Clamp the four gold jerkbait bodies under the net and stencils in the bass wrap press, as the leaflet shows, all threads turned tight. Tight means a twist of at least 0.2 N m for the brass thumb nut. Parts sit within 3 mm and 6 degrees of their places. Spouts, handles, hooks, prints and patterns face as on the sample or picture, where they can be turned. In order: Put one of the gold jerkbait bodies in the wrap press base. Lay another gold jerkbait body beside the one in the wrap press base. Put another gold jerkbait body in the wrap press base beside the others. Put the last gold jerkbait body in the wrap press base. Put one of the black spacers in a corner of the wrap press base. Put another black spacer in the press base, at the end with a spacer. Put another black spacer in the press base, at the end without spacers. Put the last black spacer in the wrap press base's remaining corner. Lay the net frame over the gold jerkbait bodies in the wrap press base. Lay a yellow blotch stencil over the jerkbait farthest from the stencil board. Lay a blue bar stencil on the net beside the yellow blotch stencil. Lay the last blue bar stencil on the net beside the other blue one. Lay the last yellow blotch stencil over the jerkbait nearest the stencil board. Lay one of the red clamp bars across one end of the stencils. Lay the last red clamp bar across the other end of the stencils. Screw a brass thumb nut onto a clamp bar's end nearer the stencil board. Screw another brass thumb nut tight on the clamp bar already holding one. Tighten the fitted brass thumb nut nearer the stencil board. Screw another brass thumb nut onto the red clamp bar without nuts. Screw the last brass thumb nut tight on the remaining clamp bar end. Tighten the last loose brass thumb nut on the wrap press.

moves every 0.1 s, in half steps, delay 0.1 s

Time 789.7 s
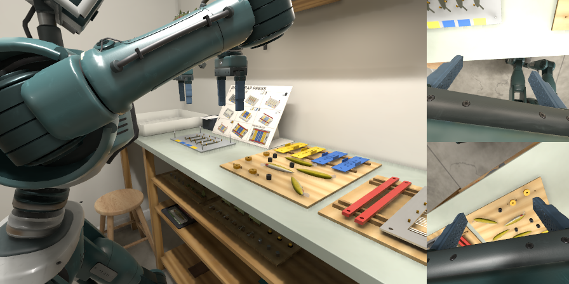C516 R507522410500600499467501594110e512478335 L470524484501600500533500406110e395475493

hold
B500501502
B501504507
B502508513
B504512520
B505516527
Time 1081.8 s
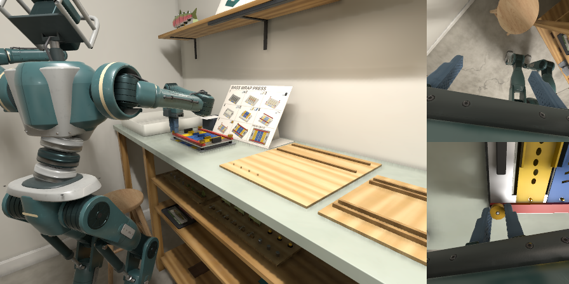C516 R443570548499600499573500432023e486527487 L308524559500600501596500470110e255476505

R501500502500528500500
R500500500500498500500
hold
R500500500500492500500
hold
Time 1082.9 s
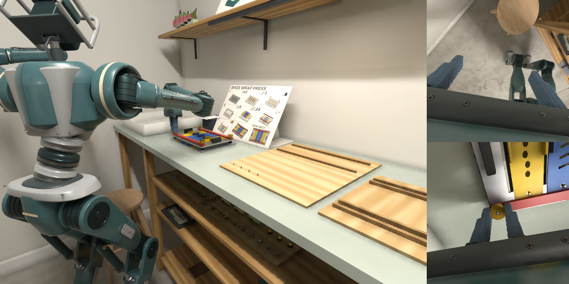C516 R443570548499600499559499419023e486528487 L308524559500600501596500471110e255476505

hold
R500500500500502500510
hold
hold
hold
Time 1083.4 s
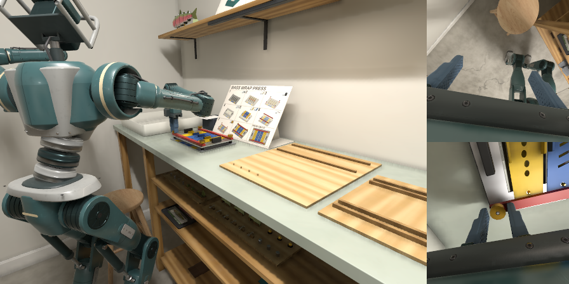C516 R443570548499600499557499418033e486528487 L308524559500600501596500470110e255476505

R500498500
R500484500
R500470500500496500500e505472504
R501462497500472500500e508462502
R507462492500444500504e510468497
R517470477501420502500e519478481
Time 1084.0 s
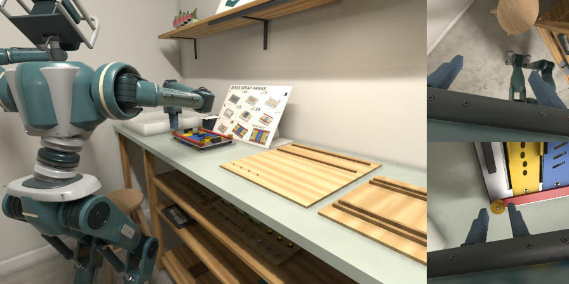C516 R444565548500600499564499423033e486523487 L308524559500600501596500470110e255476505

R527478462501408502500
R539484445500406500500
R548490433500404500500
R550496432500404500500
R548500433500404500500
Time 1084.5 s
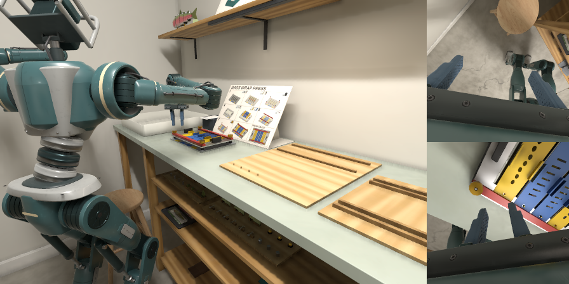C516 R452559536500600499600500493037e495519476 L308524559500600501596500470110e255475505

R545500437498404501500
R545500440498402501500
R545500440501402502500
R545500437501404502500
R545500437500404500500
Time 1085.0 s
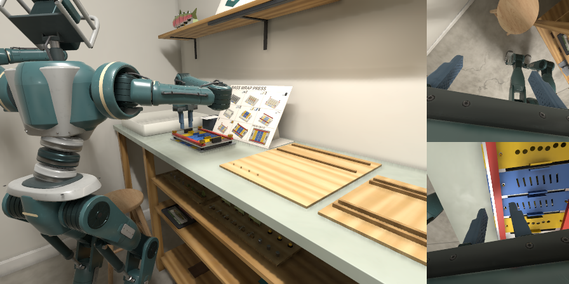C516 R464559519499600499568501573037e502517455 L308524559500600501596500471110e255475505

R545500437500404500500
R550504432500402500500
R551506430500404500500
R543510440500406500500
R533516455499410498500
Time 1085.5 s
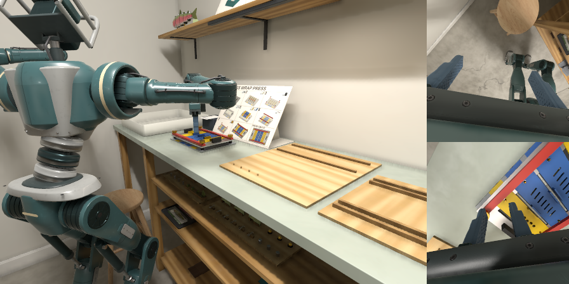C516 R477560501499600500487500599037e504513431 L308524559500600501596500470110e255475505

R520518473499420498500
R511518487500436500500
R504516495500458500500
R502512499500478500500
R500506500
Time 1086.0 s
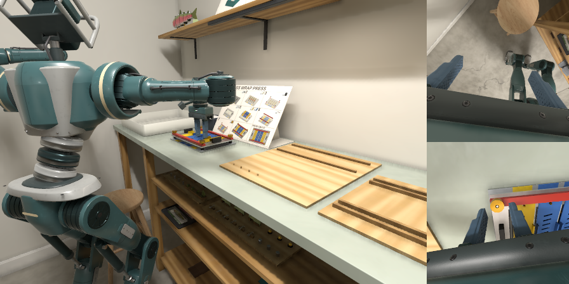C516 R482564495499600500430500571037e503510422 L308524559500600501596500471110e255475505

R500502500500498500500
hold
hold
R502512499
R502522499
R502524499
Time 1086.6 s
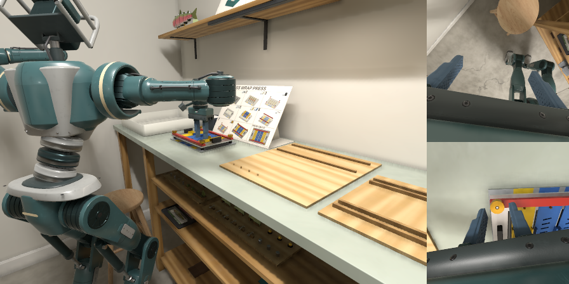C516 R482566495499600500427500568037e503510422 L308524559500600501596500470110e255475505

R500518500
R500510500
hold
hold
R500500500500500500479
